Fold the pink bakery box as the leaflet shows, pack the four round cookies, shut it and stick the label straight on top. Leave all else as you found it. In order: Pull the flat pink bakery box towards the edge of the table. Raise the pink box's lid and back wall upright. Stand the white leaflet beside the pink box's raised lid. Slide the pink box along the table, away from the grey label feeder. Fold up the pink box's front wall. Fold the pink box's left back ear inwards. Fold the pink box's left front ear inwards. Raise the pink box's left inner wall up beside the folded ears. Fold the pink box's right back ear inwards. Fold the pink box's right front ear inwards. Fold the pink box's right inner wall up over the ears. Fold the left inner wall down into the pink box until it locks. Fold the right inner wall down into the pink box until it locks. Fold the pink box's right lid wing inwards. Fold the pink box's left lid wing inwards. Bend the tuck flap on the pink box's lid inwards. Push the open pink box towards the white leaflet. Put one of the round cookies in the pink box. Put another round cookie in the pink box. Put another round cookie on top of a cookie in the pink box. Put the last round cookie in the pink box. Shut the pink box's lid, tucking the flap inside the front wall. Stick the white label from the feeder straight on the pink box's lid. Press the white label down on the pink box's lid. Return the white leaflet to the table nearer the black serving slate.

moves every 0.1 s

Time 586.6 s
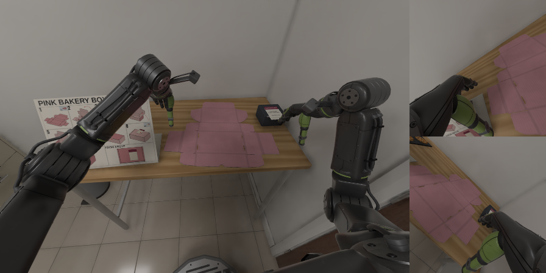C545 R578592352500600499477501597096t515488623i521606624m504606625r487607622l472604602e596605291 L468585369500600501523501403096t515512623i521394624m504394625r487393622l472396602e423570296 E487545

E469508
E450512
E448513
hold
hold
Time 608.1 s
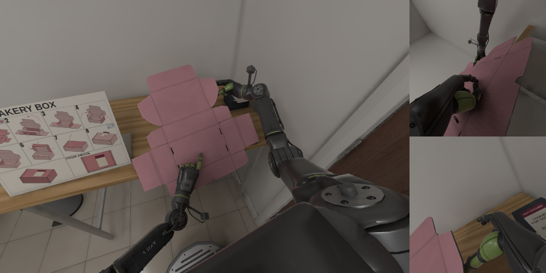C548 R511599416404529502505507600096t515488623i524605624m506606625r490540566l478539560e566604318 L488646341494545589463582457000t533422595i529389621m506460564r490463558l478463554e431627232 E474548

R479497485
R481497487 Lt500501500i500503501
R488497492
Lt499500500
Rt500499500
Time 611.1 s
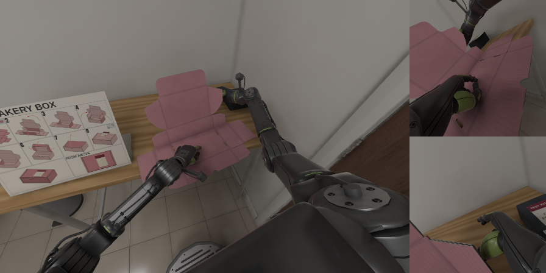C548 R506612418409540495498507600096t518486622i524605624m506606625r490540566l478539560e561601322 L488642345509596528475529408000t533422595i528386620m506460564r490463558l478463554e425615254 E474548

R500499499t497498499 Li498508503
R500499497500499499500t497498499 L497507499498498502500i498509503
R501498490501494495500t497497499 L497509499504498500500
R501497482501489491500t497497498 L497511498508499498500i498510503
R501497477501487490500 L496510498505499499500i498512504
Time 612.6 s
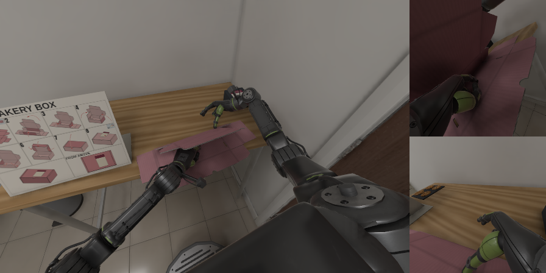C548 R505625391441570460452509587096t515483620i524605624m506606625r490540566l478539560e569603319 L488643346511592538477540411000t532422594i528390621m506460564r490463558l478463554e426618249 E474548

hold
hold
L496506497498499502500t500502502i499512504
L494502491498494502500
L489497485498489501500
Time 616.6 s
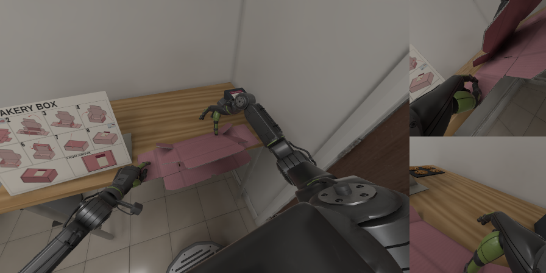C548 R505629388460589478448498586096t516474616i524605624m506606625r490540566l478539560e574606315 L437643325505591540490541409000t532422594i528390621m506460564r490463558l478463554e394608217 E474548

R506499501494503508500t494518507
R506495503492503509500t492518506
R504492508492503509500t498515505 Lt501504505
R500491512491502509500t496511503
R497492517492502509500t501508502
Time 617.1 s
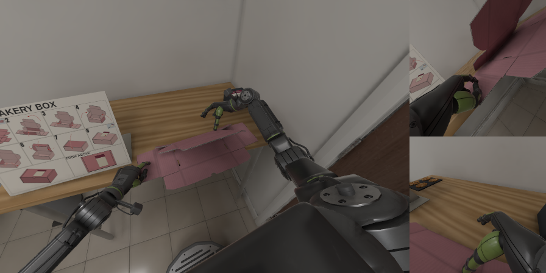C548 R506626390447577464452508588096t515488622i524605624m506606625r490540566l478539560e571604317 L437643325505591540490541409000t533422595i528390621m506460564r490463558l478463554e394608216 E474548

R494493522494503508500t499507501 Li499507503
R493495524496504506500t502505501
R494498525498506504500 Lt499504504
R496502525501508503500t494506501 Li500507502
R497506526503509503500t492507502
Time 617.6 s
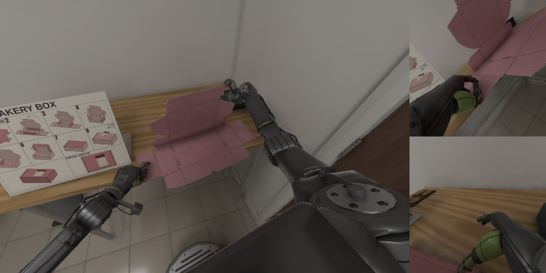C548 R503623404437570466461510591096t525485621i524605624m506606625r490540566l478539560e562597325 L437643325505591540490541409000t533422595i527391622m506460564r490463558l478463554e394608216 E474548

R498508522503507502500 Li501506502
R499509512502504501500t488510503 Lt499503503
Rt493504501
Rt499497500
Rt499495499
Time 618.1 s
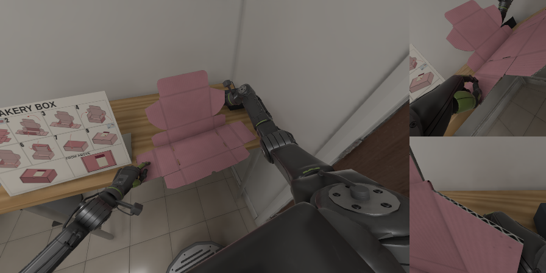C548 R503626408434569470465508593096t514491624i524605624m506606625r490540566l478539560e559595327 L437643324505591540490541409000t533422595i528390621m506460564r490463558l478463554e394608216 E474548

Rt501495499 Lt498503503i501507502
Rt501496499
R500498500t502496499
R500497500
hold
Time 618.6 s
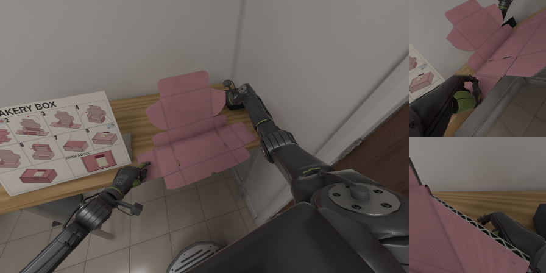C548 R503625408434569470465507594096t515487623i524605624m506606625r490540566l478539560e559595327 L437643324505591540490541409000t532422594i529390621m506460564r490463558l478463554e394608216 E474548

hold
Li501506502
R500499500t500503501i500496501m500496500
R508497507503501498500t500512502i500485501m500488500
R517495515506501495500m500488500
R524488518509500494500t500512501i500489500m500488500 Lt499503504
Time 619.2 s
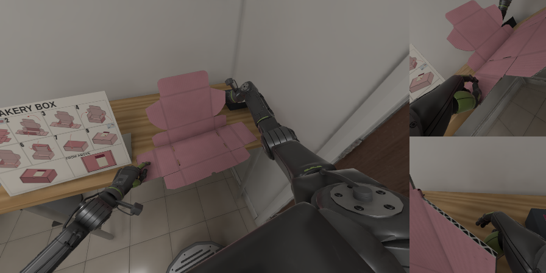C548 R508624413437574475466503594080t515498625i524591626m506595625r490540566l478539560e559592328 L437643324505591540491541409000t532422594i529390621m506460564r490463558l478463554e394608216 E474548

R527481515512498494500t500510500i500489500m500488500
R529476510514497493500t500509500i500488500m500488500
R530474506515497492500t500510500i500489500m500488500
R530476502516499492500t500510500i500489500m500488500
R528481497516502492500t500509500i500495500m500490500 L499506498
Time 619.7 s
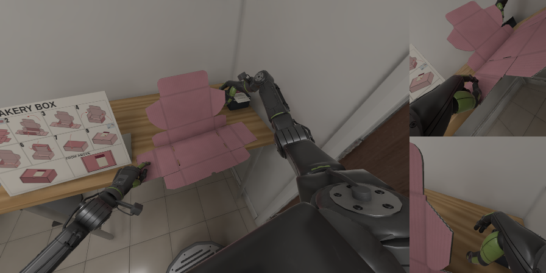C548 R525613419449586496462482591048t515513625i524575626m506576625r490540566l478539560e569590327 L437643324505591540491541409000t532422595i529390621m506460564r490463558l478463554e394608216 E474548

R526485494515504491500t500509500i500495500m500495500 L498497496
R525488492515506491500t500500499i500497500e532511479 L497485492498501501500
R522489488514506491500t500511498i499492498m500493498r500501498l500500499 L493473489498501499500t500501501
R519490483512505490500t500502500i500499500m501499500r500501500l501500500 L487466486497499498500t501498498i500498499
R512491476507504489500t500513498i499495499m500495499r500500499l501500499 L480462482495497497500t501497497i499495498
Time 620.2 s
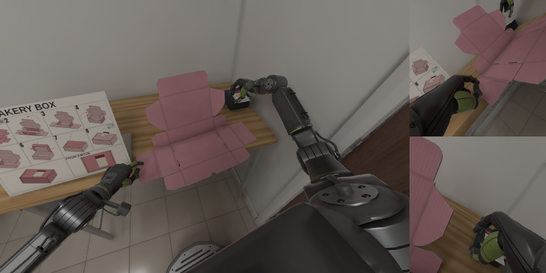C548 R538608413466591522466466588032t515522624i523569625m506570625r490541565l479539559e586596316 L433632319506593536492537407000t532424597i530395623m506460564r490463558l478463554e389601213 E474548

R504494467502503488500t500500501i500504501m500502501r500500501l500500501 L474461480494496496500
R495495458497502487500i500503500 L470460480494495496500i499497499
R489495451492501487500 L468460479494494496500
R484495449490500487500t500498500 L467461479494494495500t500500499i500499500
R480495450491498488500 L466462480494495495500
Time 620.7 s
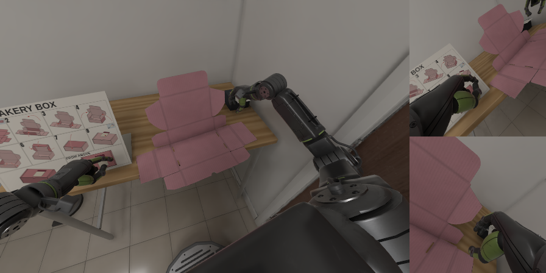C548 R535606390489598515462482591034t515522625i523572625m506571625r490541566l478539560e596594309 L417611307511596527504526404000t532422595i529390621m506460564r490463558l478463554e378581204 E474548

R474496454493496490500 L465462481494495495500
R468497458495493492500 L465462482494494495500
R462499460496491494500 L463464483495492495500
R460499462496490496500 L461467483495490494500
R459500463497489497500 L459469484496489494500
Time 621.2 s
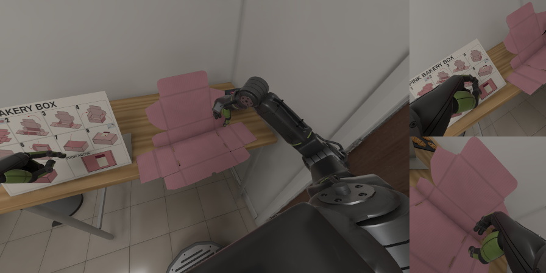C548 R517605367500600507448494585035t515522624i523572625m506571625r490541566l478539560e590595314 L397592298517597519520516403000t532422594i529390621m506460564r490463558l478463554e375563192 E474548

R459500463497489497500 L458470485497488494500
R459500463497490496500 L457469485497487494500
R459500463498490496500 L457470485497487494500
R459500463498489497500 L457470485498487494500
R461499465498490497500 L457470485498487494500
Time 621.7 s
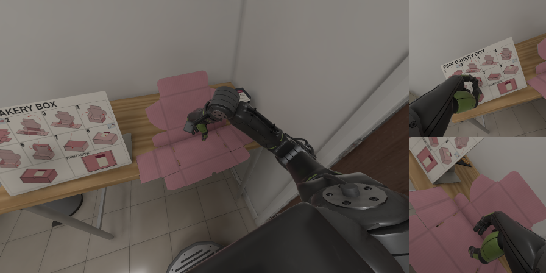C548 R494606347506600504432502573035t515522624i523572625m506571625r490541566l478539560e573599320 L373575289524595520545508411000t532422594i529390621m506460564r490463558l478463554e377555185 E474548

R475499476498493498500 L458469485497487494500
R491499490 L459470486497488494500
L459470486497488494500
L460470487497487495500e494504520
L474480491498491497500e496500515
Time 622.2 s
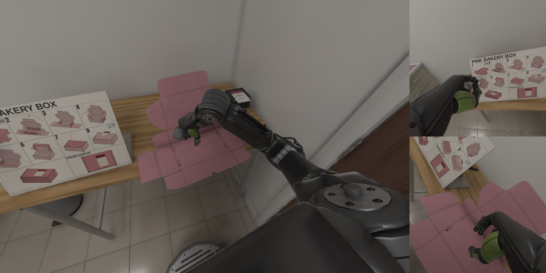C548 R490606343508600503429504570035t515522624i523572625m506571625r490541566l478539560e566600322 L351560282530593522564497424000t532422594i529390621m506460564r490463558l478463554e375556192 E474548

L491492496
hold
hold
L501499500500500500500
hold
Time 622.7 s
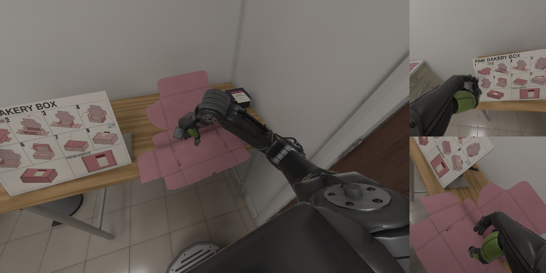C548 R490605343508600503429504570035t515522624i523572625m506571625r490541566l478539560e566600322 L349559281531593522565496424000t532422594i529390621m506460564r490463558l478463554e375556193 E474548

R502500500
R502501500
hold
hold
hold
Lt500504506m500500502
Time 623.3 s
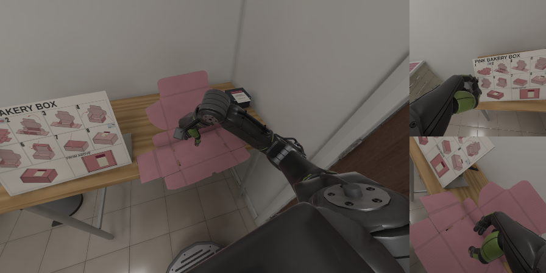C548 R490606343508600503429504570035t515522624i523572625m506571625r490541566l478539560e567600322 L349559281531593522565496424000t532422594i529390621m506460564r490463558l478463554e375556193 E474548

Lt498523522i498502502m499502517r500499501
Lt492552531i496504503m499481548r500500502l501500501
Lt488576524i496506503m500451557r500499505l501500502
Lt486564510i497503502m501439542l501499504
Lt489543498m501455514r500498505
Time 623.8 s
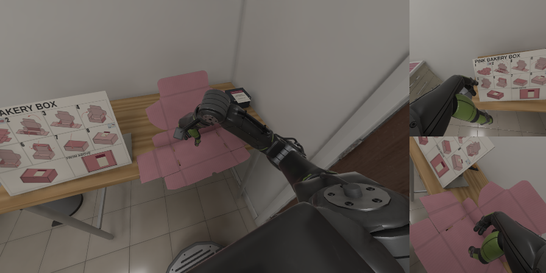C548 R490606343508600503429504570035t515522624i523572625m506571625r490541566l478539560e567600322 L349559281531593522565496424081t520499627i524394624m506411627r490462563l479462557e375556193 E474548

Lt493520496m501474501
Lt497509497
Lr500499501l500499501
hold
B503501494
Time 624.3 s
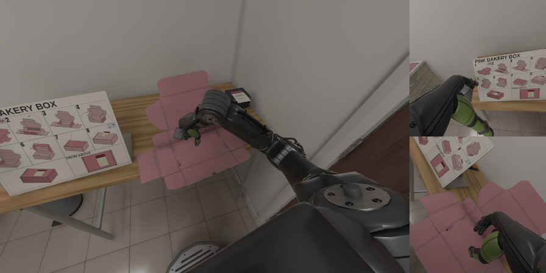C548 R490606343508600503429504570035t515522624i523572625m506571625r490541566l478539560e567600322 L349559281531593522565496424096t515512623i524396625m506394626r490460566l478461559e375556193 E474548

B510504481
L501499501 B520507464
B528510449
R499501504 B534511439
B536512435
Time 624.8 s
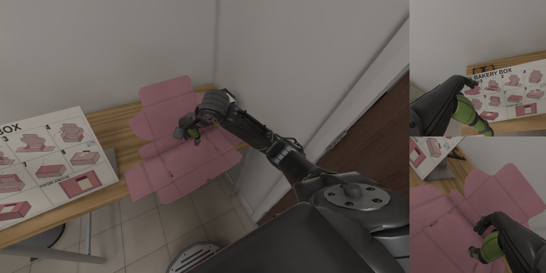C548 R490606343508600503429504570035t515522624i523572625m506571625r490541566l478539560e566600322 L349559282531593522565496424096t515512623i524396625m506394626r490460566l478461559e378556189 E474548

R502500501 B536512435
B533511440
B527509449
B519506464
B510503480
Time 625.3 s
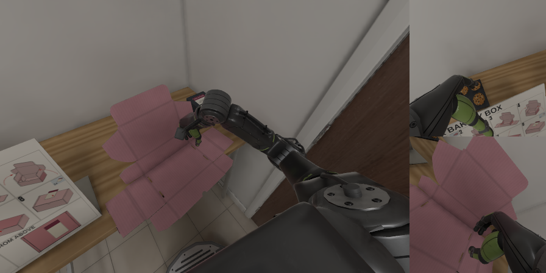C548 R491606342508600502429504570035t515522624i523572625m506571625r490541566l478539560e568600320 L350559281531593521565496424096t515512623i524396625m506394626r490460566l478461559e377555190 E474548

hold
hold
hold
hold
hold
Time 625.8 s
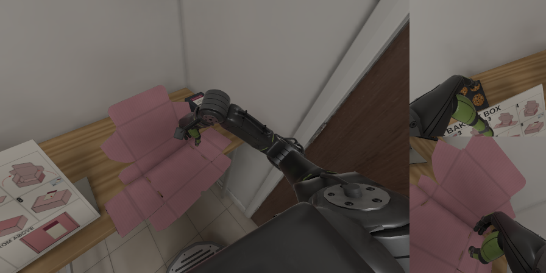C548 R490606343508600503429504570035t515522624i523572625m506571625r490541566l478539560e567600322 L349559282531593522565496424096t515512623i524396625m506394626r490460566l478461559e375556194 E474548

hold
hold
hold
hold
hold
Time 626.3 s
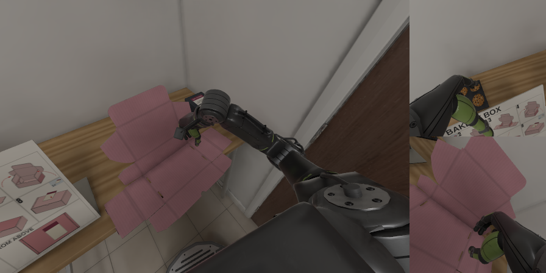C548 R490606343508600503429504570035t515522624i523572625m506571625r490541566l478539560e567600322 L349559281531593522565496424096t515512623i524396625m506394626r490460566l478461559e375556193 E474548

E507500
E527500
E558499
E591499
E619498
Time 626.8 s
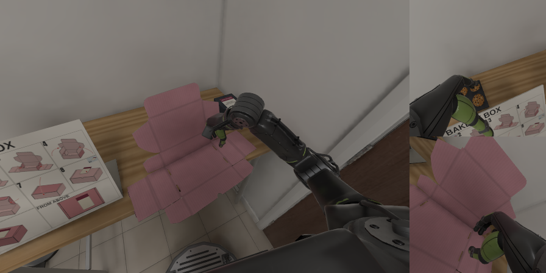C548 R520606342508600500450504586035t515522624i523572625m506571625r490541566l478539560e588600302 L368559320535593513543496410096t515512623i524396625m506394626r490460566l478461559e369556228 E490548

E638498
E644498
E638499
E619499
E591499
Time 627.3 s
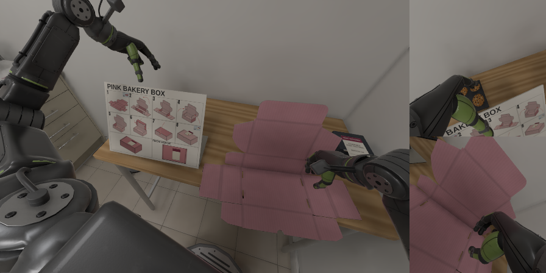C547 R589606303506600495520504598035t515522624i523572625m506571625r490541566l478539560e613600227 L460559387535593486472496404096t515512623i524396625m506394626r490460566l478461559e400556318 E531547

E556499
hold
hold
hold
hold
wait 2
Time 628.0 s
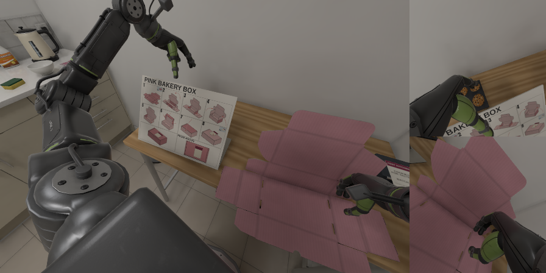C547 R598606290506600494533504594035t515522624i523572625m506571625r490541566l478539560e611600212 L483559392533593481459496409096t515512623i524396625m506394626r490460566l478461559e414556331 E539547

L499503497t500492502i500504501m500504500
L499508495t500485502i500512501m500511500
L498511495
L498510495t500491500m500511499
L498509496i500506499m500511500
